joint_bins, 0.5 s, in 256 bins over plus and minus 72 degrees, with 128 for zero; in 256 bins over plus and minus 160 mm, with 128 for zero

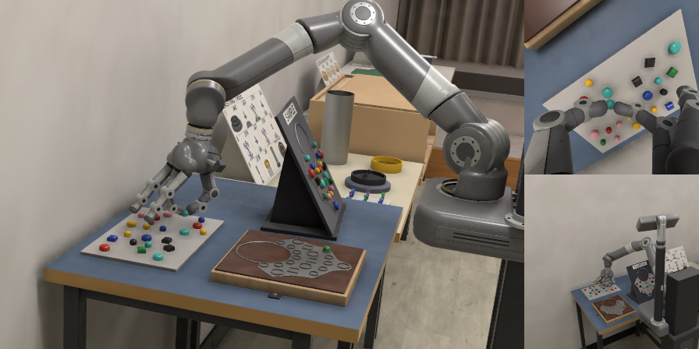R joints 20 49 49 89 -56 62 -33, 677 164 900, 9 12 -99, 57 81 15, 9, tips 0 -19 158, 30 112 167, 0 13 160, -30 114 166. Torso joints 721. Camera 74 1777 1525, 24 -93 -29, -96 -28 8

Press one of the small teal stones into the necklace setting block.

125 111 134 157 133 114 155 0 128 128 128 128 128 128 128 128 128 128 126 129 129
